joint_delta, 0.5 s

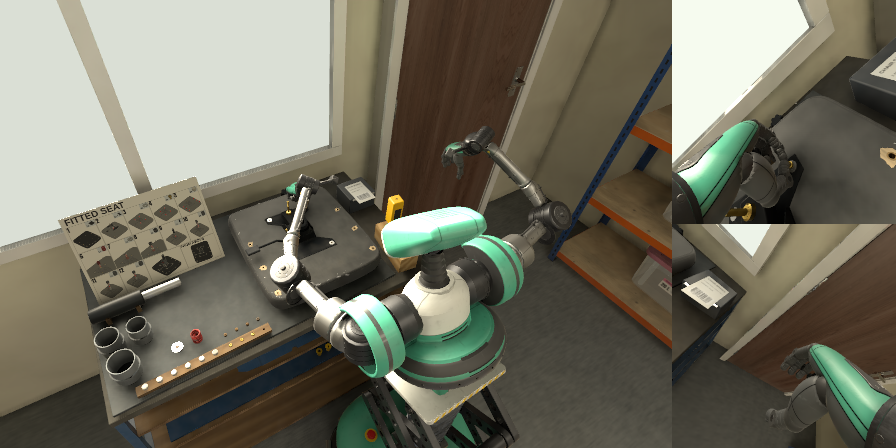R joints 106 87 -52 112 -102 95 -155, 491 -430 1014, -3 -14 -99, 99 -14 0, 62, tips 15 9 124, 21 85 126, 4 86 125, -12 86 122, -28 87 110. L joints 99 15 -66 63 49 -72 35, 748 44 859, 4 0 -100, -99 15 -4, 0, tips 17 -40 107, 19 -52 108, 6 -43 74, -10 -41 66, -21 -39 59. Torso joints 111. Base. Camera -296 559 1914, 60 -38 -71, -52 -85 2

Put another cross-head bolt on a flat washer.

R500500500500500500500501t500500500i500500500m500500500r500500500l499502499 L512633566686566402468508t500510500i498488499m500500500r500500500l500500500 B500500500
